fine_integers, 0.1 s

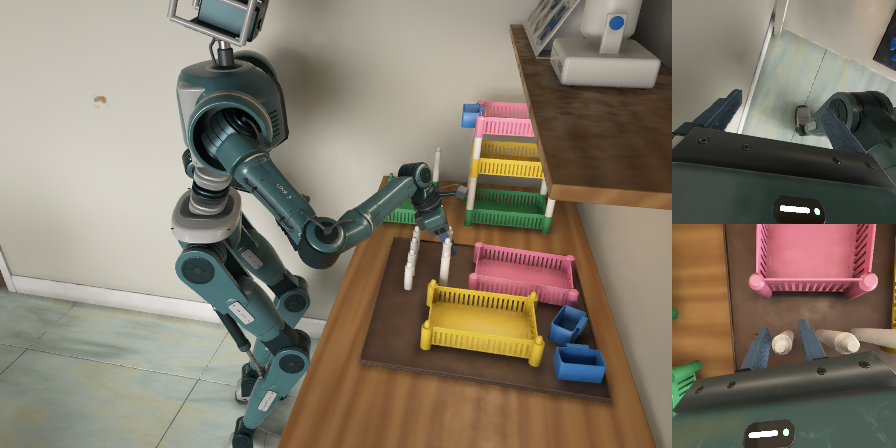R 554 -235 865, 46 -7 -89, -13 -99 0, 40. L 167 331 560, 35 -11 -93, -17 -98 6, 110. Base. Camera 223 -1310 1554, 4 87 -50, 100 -6 -2
55428,-23508,86512,30091,-1985,7414,3977,16681,33134,55980,29951,-2386,5590,11000,0,0,0

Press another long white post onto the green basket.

55606,-23642,86110,30083,-2000,7448,3977,16679,33136,55979,29950,-2387,5593,11000,-22,4,-1
